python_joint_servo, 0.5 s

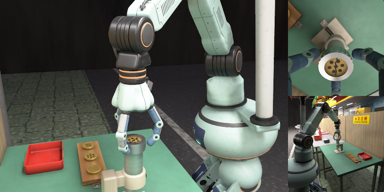R joints -50 30 85 -7 60 -69, 346 419 208, -1 -1 -100, -53 85 0, 63, tips 0 -40 147, 34 20 146, -34 20 146. Torso joints 262. Base. Camera 370 971 498, -8 -95 -30, -100 8 1
arm.servo_j([-0.872, 0.529, 1.489, -0.130, 1.044, -1.197])
arm.gripper.move(0.063)
arm.move_thumb(0.000, -0.040, 0.147)
arm.move_index(0.034, 0.020, 0.146)
arm.move_middle(-0.034, 0.020, 0.146)
torso.move(0.262)
base.move(0.000, 0.000, 0.000)

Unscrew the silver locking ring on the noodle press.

arm.servo_j([-0.871, 0.527, 1.492, -0.127, 1.041, -0.106])
arm.move_thumb(0.000, -0.040, 0.146)
arm.move_middle(-0.033, 0.020, 0.146)
